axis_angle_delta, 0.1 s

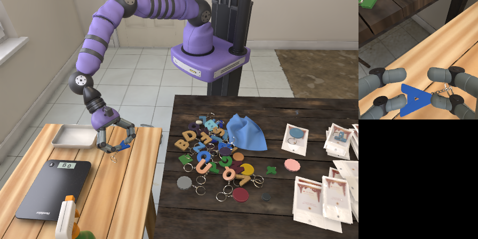R 660 277 749, -7 71 -71, 100 9 0, 22, tips 18 -20 129, 18 18 129, -18 22 130, -18 -22 130. Camera 869 831 1379, -47 -57 -67, -76 65 -3

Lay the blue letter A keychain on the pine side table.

position: 0.7 -3.7 -2.8; rotation: -0.03 -0.04 -1.00 1.5; thumb: 0.0 -0.1 0.0; index: 0.0 0.0 0.0; middle: 0.0 -0.4 -0.2; ring: 0.0 0.4 -0.2
